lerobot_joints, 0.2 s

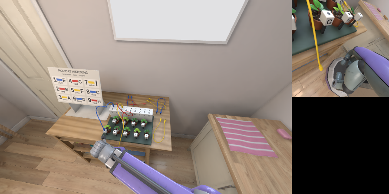R joints -79 82 25 -18 -99 136, 200 449 913, -9 19 -98, 54 -81 -21, 9, tips 18 28 104, 18 68 105, 7 36 86, -9 31 78, -19 32 70. Torso joints 700. Base. Head 18 43. Camera 33 199 1686, 70 23 -68, 31 -95 0
{"j1.pos": -78.8, "j2.pos": 82.4, "j3.pos": 24.8, "j4.pos": -18.4, "j5.pos": -99.1, "j6.pos": 135.7, "grip.pos": 9, "thumb_x.pos": 17.8, "thumb_y.pos": 28.2, "thumb_z.pos": 104.1, "index_x.pos": 18.2, "index_y.pos": 67.7, "index_z.pos": 105.4, "middle_x.pos": 6.6, "middle_y.pos": 36.3, "middle_z.pos": 86.3, "ring_x.pos": -8.8, "ring_y.pos": 31.4, "ring_z.pos": 78.0, "little_x.pos": -18.5, "little_y.pos": 32.3, "little_z.pos": 70.1, "t1.pos": 700.2, "forward.pos": 0.0, "left.pos": 0.0, "turn_left.pos": 0.0, "pan.pos": 18.3, "tilt.pos": 42.6}

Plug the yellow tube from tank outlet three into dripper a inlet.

{"j1.pos": -82.5, "j2.pos": 79.3, "j3.pos": 16.9, "j4.pos": -21.0, "j5.pos": -97.7, "j6.pos": 141.5, "grip.pos": 9, "thumb_x.pos": 17.8, "thumb_y.pos": 28.2, "thumb_z.pos": 104.1, "index_x.pos": 18.2, "index_y.pos": 67.8, "index_z.pos": 105.4, "middle_x.pos": 6.6, "middle_y.pos": 36.3, "middle_z.pos": 86.4, "ring_x.pos": -8.8, "ring_y.pos": 31.3, "ring_z.pos": 77.6, "little_x.pos": -18.0, "little_y.pos": 31.9, "little_z.pos": 70.3, "t1.pos": 700.3, "forward.pos": 0.2, "left.pos": -0.1, "turn_left.pos": 0.0, "pan.pos": 18.3, "tilt.pos": 42.6}
